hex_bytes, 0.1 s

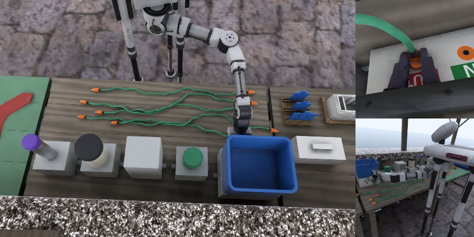R 320 1284 390, -1 86 -51, 100 -1 -3, 18. Base. Camera 2139, 1 92 40, 100 -2 0

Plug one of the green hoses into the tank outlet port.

800800800800800800B887FB7FF802
